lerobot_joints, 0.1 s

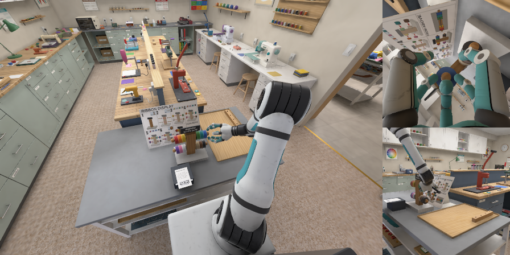R joints 39 33 116 72 68 125, 550 -116 194, 52 72 -46, -80 60 2, 51, tips 0 -53 147, 50 -17 147, 16 21 147, 13 -17 94, -25 -8 147. Torso joints 675. Base. Camera 20 162 844, 67 -20 -71, -28 -96 0
{"j1.pos": 39.5, "j2.pos": 32.7, "j3.pos": 116.4, "j4.pos": 72.3, "j5.pos": 68.1, "j6.pos": 124.6, "grip.pos": 32, "thumb_x.pos": 0.0, "thumb_y.pos": -53.0, "thumb_z.pos": 146.9, "index_x.pos": 50.3, "index_y.pos": -16.6, "index_z.pos": 146.6, "middle_x.pos": 15.6, "middle_y.pos": 21.3, "middle_z.pos": 146.5, "ring_x.pos": 12.5, "ring_y.pos": -17.0, "ring_z.pos": 93.6, "little_x.pos": -25.3, "little_y.pos": -8.4, "little_z.pos": 146.5, "t1.pos": 675.3, "forward.pos": 0.0, "left.pos": 0.0, "turn_left.pos": 0.0}

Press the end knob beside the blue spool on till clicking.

{"j1.pos": 38.9, "j2.pos": 32.3, "j3.pos": 117.0, "j4.pos": 72.8, "j5.pos": 67.9, "j6.pos": 124.5, "grip.pos": 32, "thumb_x.pos": 0.0, "thumb_y.pos": -53.4, "thumb_z.pos": 147.1, "index_x.pos": 50.6, "index_y.pos": -16.6, "index_z.pos": 146.6, "middle_x.pos": 15.6, "middle_y.pos": 21.0, "middle_z.pos": 146.6, "ring_x.pos": 12.6, "ring_y.pos": -17.0, "ring_z.pos": 93.3, "little_x.pos": -25.4, "little_y.pos": -8.5, "little_z.pos": 146.5, "t1.pos": 675.3, "forward.pos": 0.0, "left.pos": 0.0, "turn_left.pos": 0.0}
